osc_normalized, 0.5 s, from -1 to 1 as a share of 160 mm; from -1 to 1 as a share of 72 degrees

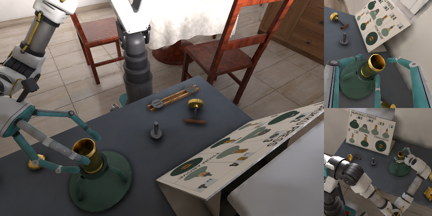R 532 -341 165, 57 57 -59, 75 -65 9, 77, tips 0 -58 200, 32 20 200, -34 18 200. Camera 792 -283 560, -59 33 -74, 47 88 2

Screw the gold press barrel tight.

[-0.042, 0.051, -0.003, -0.305, 0.252, 0.135, -0.06, 0.000, 0.034, 0.000, -0.027, -0.014, 0.013, 0.011, -0.005, 0.013]
